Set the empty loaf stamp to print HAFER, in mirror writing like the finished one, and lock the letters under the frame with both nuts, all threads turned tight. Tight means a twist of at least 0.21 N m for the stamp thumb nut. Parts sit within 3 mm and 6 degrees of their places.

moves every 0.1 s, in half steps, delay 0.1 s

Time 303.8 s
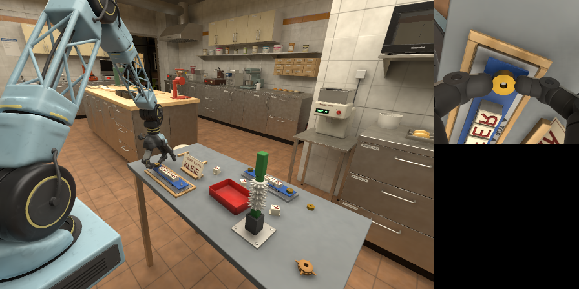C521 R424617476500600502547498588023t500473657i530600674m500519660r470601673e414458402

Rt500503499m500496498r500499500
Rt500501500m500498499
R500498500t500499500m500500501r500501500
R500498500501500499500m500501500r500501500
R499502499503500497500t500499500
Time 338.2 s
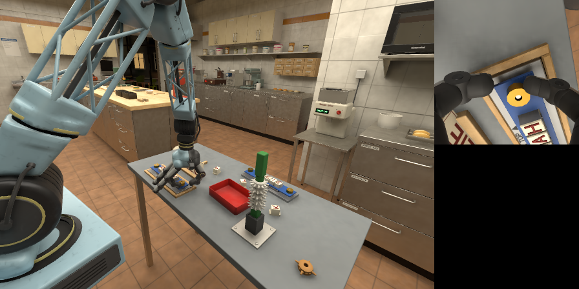C521 R466617433496600498405495469033t500473657i530625657m500529661r470625657e464453370

R493500555m500494499
R466500528m500492498
R434500493
R456498467m500498499
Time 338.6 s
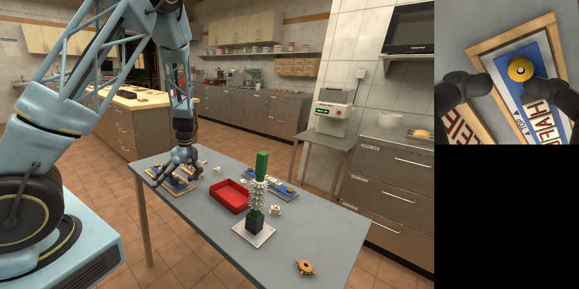C521 R463617440496600498405495469031t500472658i530625657m500527660r470625657e463454374

R507500459m500501500
R523502443
R510504428t500503499
R528502466t500507498
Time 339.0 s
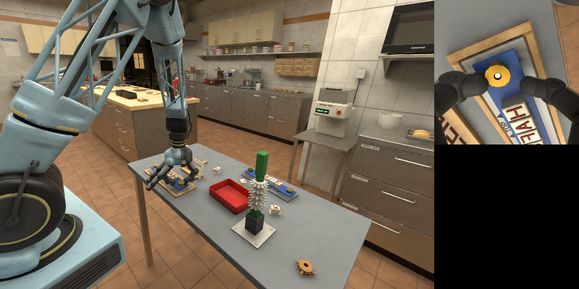C521 R460617434496600499405496468035t500466659i530625657m500525660r470625657e460451371

R561502513t500508497
R542502537t500504499
R496502541t500501500m500501500
R480498554
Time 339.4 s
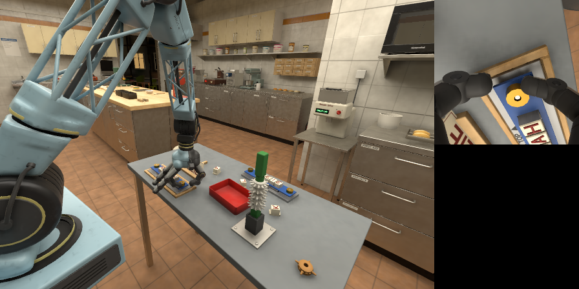C521 R467618432495600498405495469032t500473657i530625657m500528660r470625657e464453369

R490500558t500499500m500496499
R467502527m500494499
R434500490m500493498
R456498467m500498499
